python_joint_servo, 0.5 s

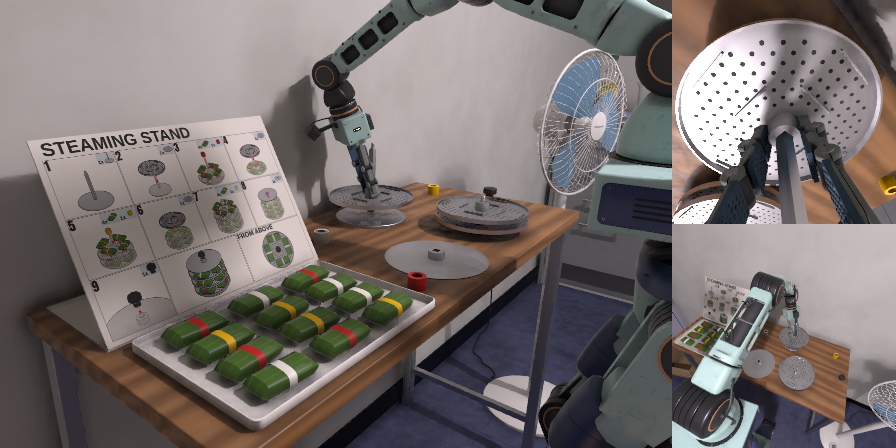R joints 7 63 5 61 -23 69 -46, 614 -128 80, -21 -28 -94, 80 -60 0, 30. Torso joints 403. Base. Camera 11 917 379, 53 -79 -31, -83 -56 1
arm.servo_j([0.123, 1.098, 0.087, 1.070, -0.402, 1.204, -0.808])
arm.gripper.move(0.030)
torso.move(0.403)
base.move(0.000, 0.000, 0.000)

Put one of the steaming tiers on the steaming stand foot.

arm.servo_j([0.120, 1.155, 0.081, 1.056, -0.406, 1.160, -0.795])
arm.gripper.move(0.022)
